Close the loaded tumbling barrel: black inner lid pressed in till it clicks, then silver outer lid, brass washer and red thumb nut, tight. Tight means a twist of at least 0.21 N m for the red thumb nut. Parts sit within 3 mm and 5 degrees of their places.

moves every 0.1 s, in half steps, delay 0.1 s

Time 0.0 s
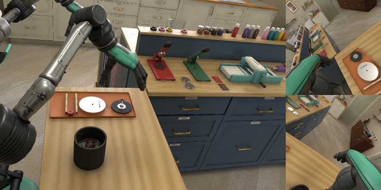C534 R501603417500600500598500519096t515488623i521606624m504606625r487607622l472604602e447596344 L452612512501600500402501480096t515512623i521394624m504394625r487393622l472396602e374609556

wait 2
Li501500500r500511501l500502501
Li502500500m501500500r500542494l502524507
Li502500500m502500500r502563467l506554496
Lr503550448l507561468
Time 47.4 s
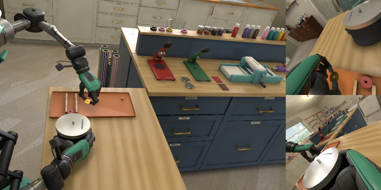C534 R464673426457526587590499544096t515487622i521611622m504608626r487607622l472601603e396670322 L469673479500600500418500557014t517474607i517434608m506456567r490459560l479460554e388621554

L493428417
L492432415e563464463
L491438410e565462457
L492450404e569464448
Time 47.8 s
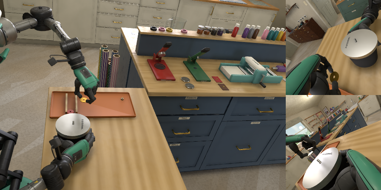C534 R464673426457526587590499544096t515487622i521611622m504608626r487607622l472601603e396670322 L467658460500600500418500557014t517474607i517434608m506456567r490459560l479460554e400615548

L491466399e570468440
L492480397
L491498401
L490512418
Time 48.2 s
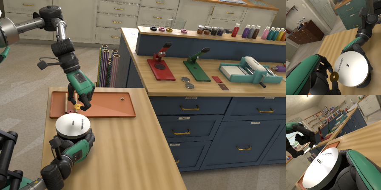C534 R464673426457526587590499544096t515487622i521611622m504608626r488607622l472601603e396670322 L466652439499600500418500557014t517474607i517434608m506456567r490459560l479460554e415608535

L494522446
L498520473
L499510493
hold
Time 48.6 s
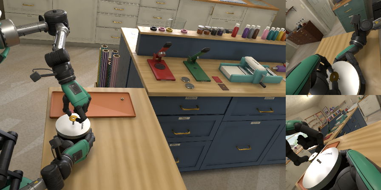C534 R464673426457526587590499544096t515487622i521611622m504608626r488607622l472601603e396670322 L465655428500600500418500557014t517474607i517434608m506456567r490459560l479460554e423608526

L499500502
hold
hold
L499508502
L499516502501500498500
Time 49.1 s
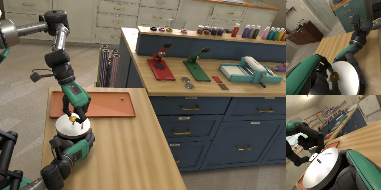C534 R464673426457526587590499544096t515487622i521611622m504608626r488607622l472601603e396670322 L465656428500600499418500557014t517474607i517434608m506456567r490459560l479460554e423609526

L499520502
L500520500
L500520500e502500496
L499518502e501500498
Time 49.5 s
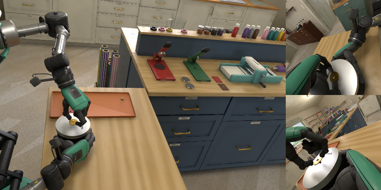C534 R464673426457526587590499544096t515487622i521611622m504608626r488607622l472601603e396670322 L465660429500600500418500557014t517474607i517434608m506456567r490459560l479460554e424610526

hold
hold
L500500500
hold
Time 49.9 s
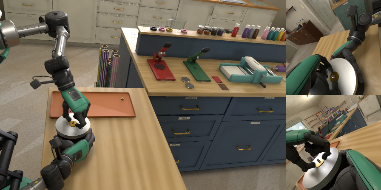C534 R464673426457526587590499544096t515487622i521611622m504608626r488607622l472601603e396670322 L465662429500600500418500557014t517474607i517434608m506456567r490459560l479460554e424610526

hold
L499500502
Lt500499500i501502499
Lt500501500i500501500
Li500499500
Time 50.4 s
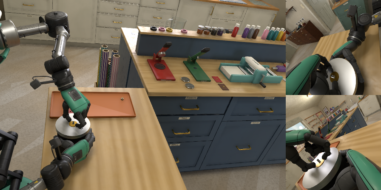C534 R464673426457526587590499544096t515487622i521611622m504608626r488607622l472601603e396670322 L465662429500600500418501557014t517474607i518434608m506456567r490459560l479460554e424611526

Lt500502500i500498500
Lt500503500i500497500
Lt499503500i499496500
Lt499505500i498491500m500500503r500500502l500500502
Lt499503500i498491500m500501505l500501502
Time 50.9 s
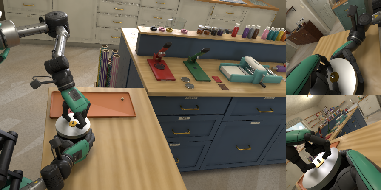C534 R464673426457526587590499544096t515487622i521611622m504608626r488607622l472601603e396670322 L465662429500600500418500557018t517477607i517432608m506456567r490459560l479460554e424611526

Li499492500m500501505l500501503
Lm500500504r500500502
L500494500l500500502
L500484500i500500499r500500502
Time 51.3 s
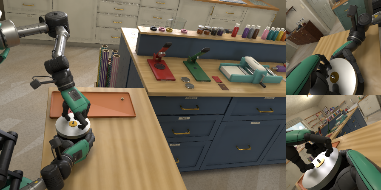C534 R464673426457526587590499544096t515487622i521611622m504608626r488607622l472601603e396670322 L465662429500600500418501557026t516480607i516423608m506457573r490459562l478461557e424611526

L500470500i500502500r500500502l500500502
L499456502i500503500
L499454502r500500502
L499462502i500502500
